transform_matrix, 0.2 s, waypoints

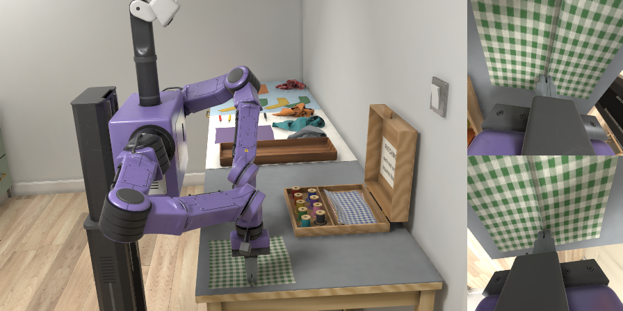R 319 -329 14, 0 0 -100, 100 4 0, 2. L 310 -138 14, -1 0 -100, -100 -5 1, 2. Base. Camera 309 -1480 762, -2 94 -34, 100 0 -5
right matrix: -0.042 0.999 -0.002 0.319 0.999 0.042 0.000 -0.329 0.000 -0.002 -1.000 0.014; gripper: 0.002
left matrix: 0.047 -0.999 -0.005 0.310 -0.999 -0.047 -0.005 -0.138 0.004 0.006 -1.000 0.014; gripper: 0.002
base: 0.000 0.000 0.000

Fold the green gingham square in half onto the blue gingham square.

right matrix: -0.041 0.999 0.000 0.324 0.999 0.041 -0.002 -0.328 -0.002 -0.001 -1.000 0.053; gripper: 0.003
left matrix: 0.042 -0.999 -0.001 0.315 -0.999 -0.042 -0.006 -0.138 0.006 0.001 -1.000 0.052; gripper: 0.003
